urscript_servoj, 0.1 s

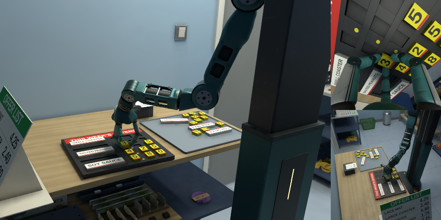R joints -43 11 82 -31 -67 -128, 417 245 825, 0 0 -100, -100 7 0, 29, tips 0 -22 151, 20 11 152, -20 12 151. Torso joints 767. Base. Camera -674 781 1377, 79 -52 -32, -54 -84 5
servoj([-0.7525, 0.1973, 1.4372, -0.5333, -1.1695, -2.2282])
rq_move(205)
set_thumb([0.000, -0.022, 0.151])
set_index([0.020, 0.011, 0.152])
set_middle([-0.020, 0.012, 0.151])
set_torso([0.767])
set_base([0.000, 0.000, 0.0000])

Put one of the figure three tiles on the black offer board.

servoj([-0.7554, 0.1991, 1.4288, -0.5376, -1.1685, -2.2242])
rq_move(231)
set_thumb([0.000, -0.014, 0.148])
set_index([0.008, 0.004, 0.146])
set_middle([-0.008, 0.004, 0.146])
set_base([0.000, 0.000, 0.0005])
